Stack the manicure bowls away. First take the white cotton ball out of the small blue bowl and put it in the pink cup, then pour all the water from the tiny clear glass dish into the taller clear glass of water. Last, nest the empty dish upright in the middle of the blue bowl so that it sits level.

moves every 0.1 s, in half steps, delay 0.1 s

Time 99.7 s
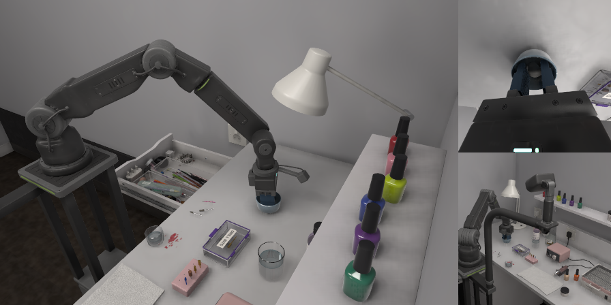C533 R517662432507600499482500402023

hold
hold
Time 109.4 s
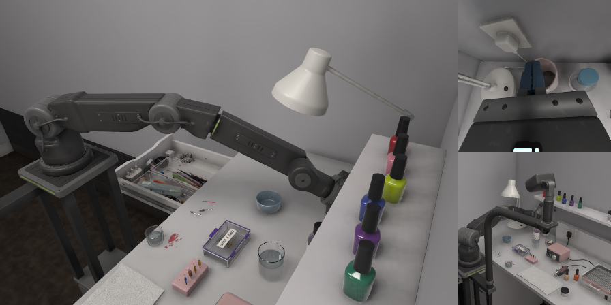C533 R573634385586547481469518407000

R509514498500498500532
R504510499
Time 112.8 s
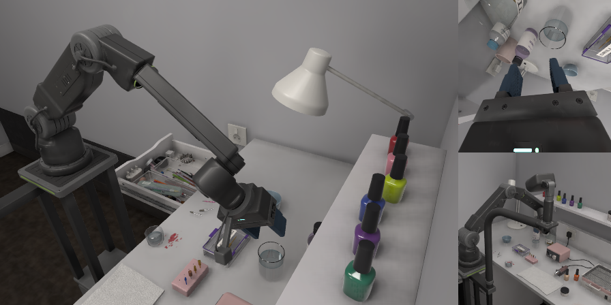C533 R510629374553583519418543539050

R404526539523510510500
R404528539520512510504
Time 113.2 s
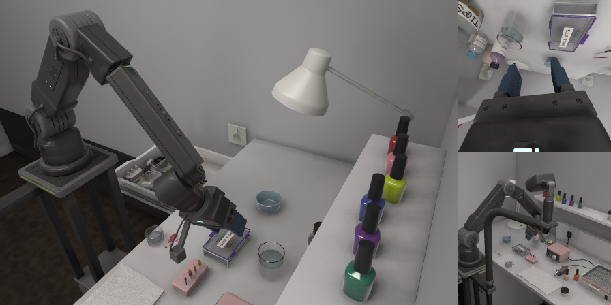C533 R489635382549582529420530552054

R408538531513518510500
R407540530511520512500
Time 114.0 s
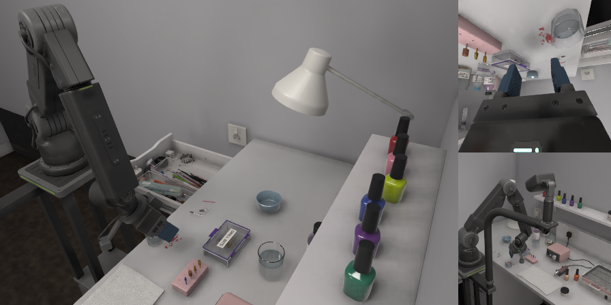C533 R450649398545585529437506578057

R460508523503508508500
R476504515504504505500
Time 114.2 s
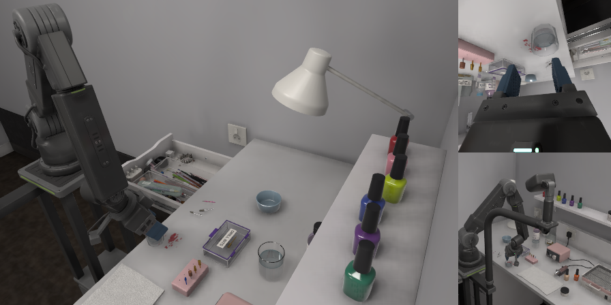C533 R443650401543586528441502581057

R489502508
hold
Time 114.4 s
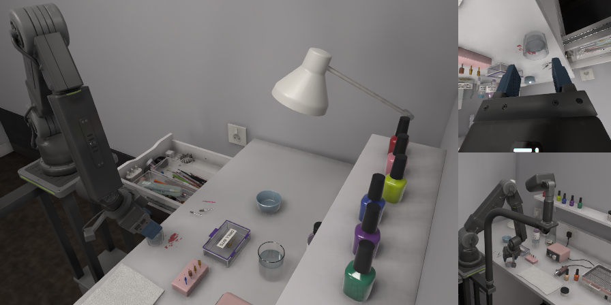C533 R440651403542586529443500582057

hold
hold
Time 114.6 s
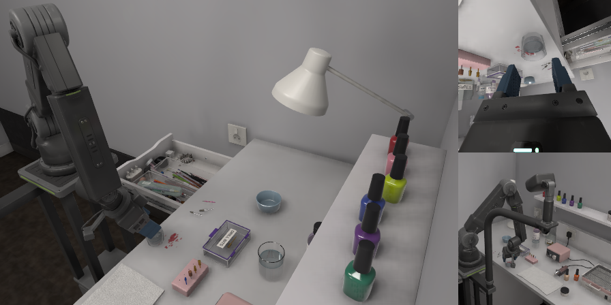C533 R440651403541586529443500582057

R503504500
R505510504
R509516508
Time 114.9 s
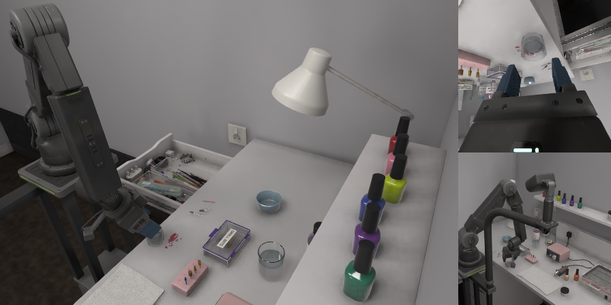C533 R440651403541586529443500582057

R512522509
R513524510
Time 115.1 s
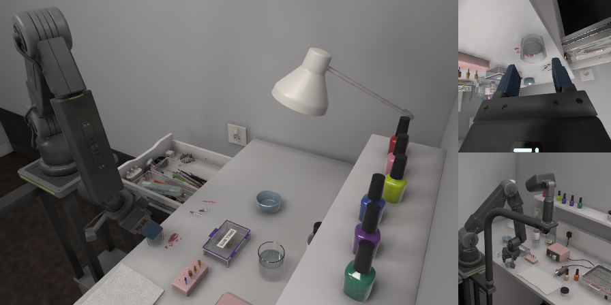C533 R441653404541586529443500582057

R512524509
R508518507
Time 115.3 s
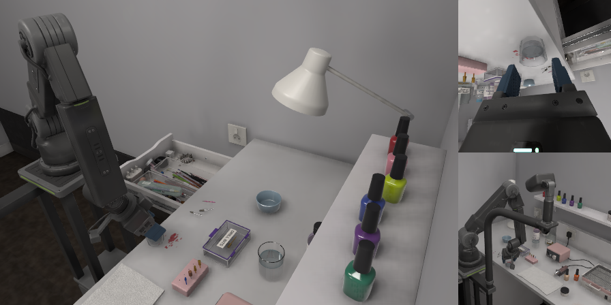C533 R442656405541586529443500582057

R505510504
R504504502
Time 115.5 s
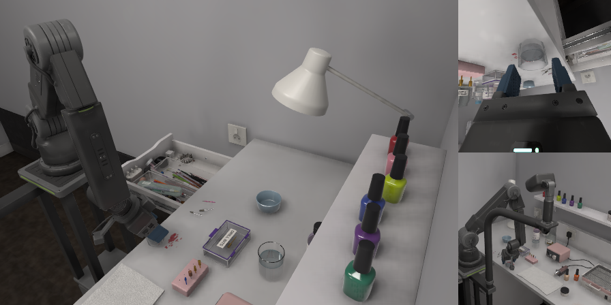C533 R443658406541586529443500582057

hold
hold
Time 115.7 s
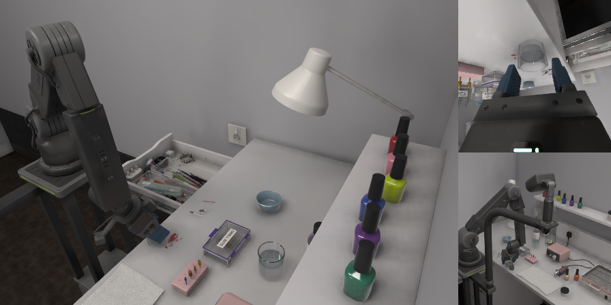C533 R443658406541586529443500582057

R500498500498500501493
hold
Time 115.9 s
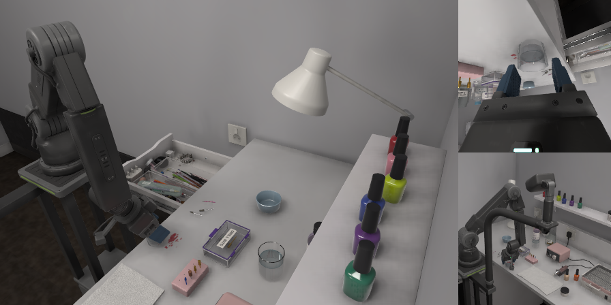C533 R444658406541587529443500582057

R500500500500500500493
hold
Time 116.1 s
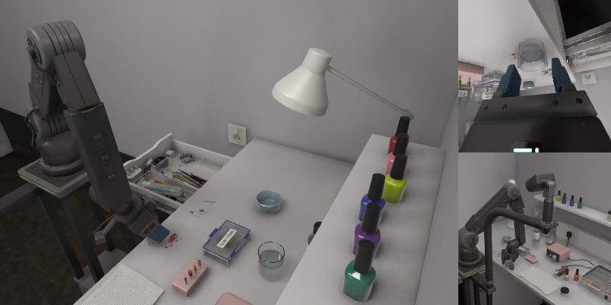C533 R444658406541587528443500582052

R500500500500500500493
R500500500
R500500500500500500493
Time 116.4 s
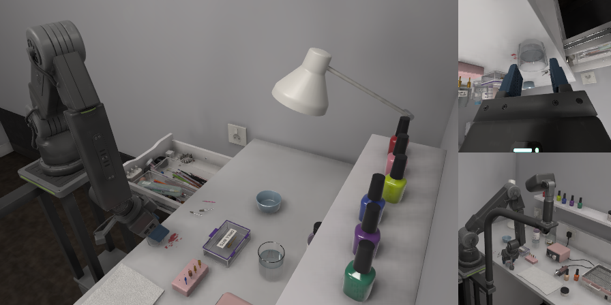C533 R444658406541587528443500582050

hold
R500500500500500500493
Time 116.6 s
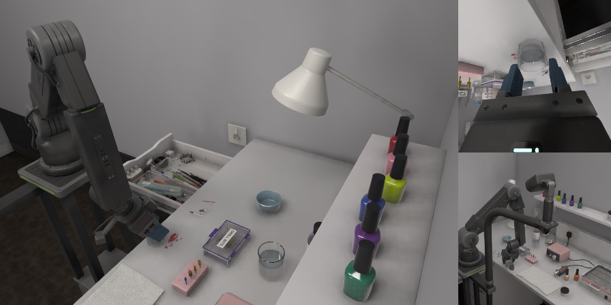C533 R444658406541587528443500582047

hold
R500500500500500500493
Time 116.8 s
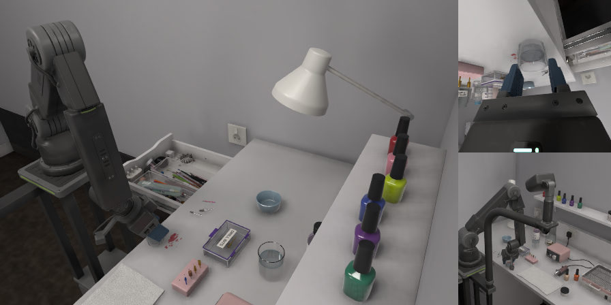C533 R444658406541587528443500582047

hold
hold
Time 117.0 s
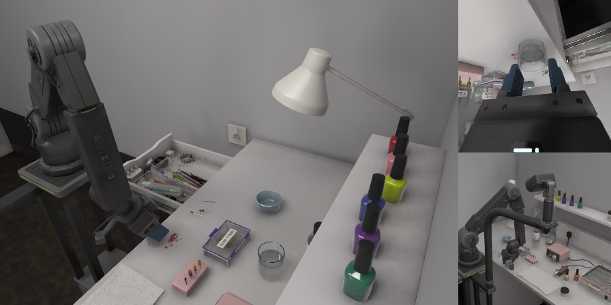C533 R444658406541587528443500582046

hold
R499490498
R496478495
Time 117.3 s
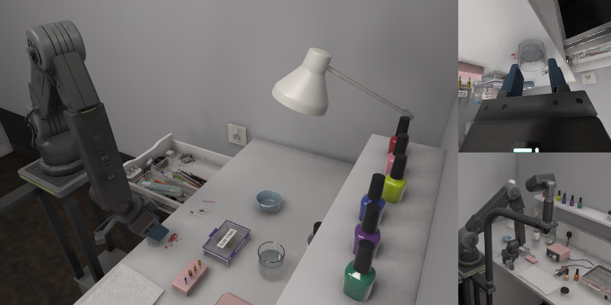C533 R444658406541587528443500582046

R500468493500498500500
R509462488502496499500
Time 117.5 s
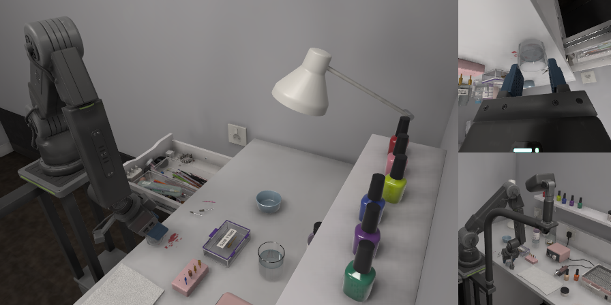C533 R443656406541587528443500582046

R535468484502490499500
R560476480500482500500
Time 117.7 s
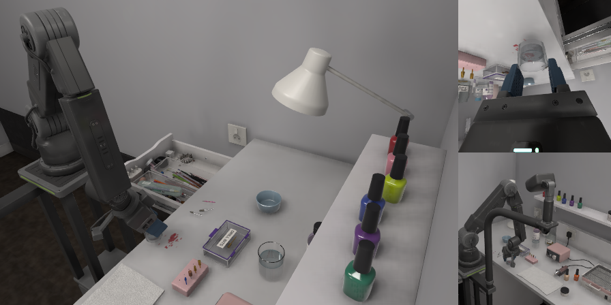C533 R444652405541586529442500581046

R576482481500478500500
R580480480499478498500
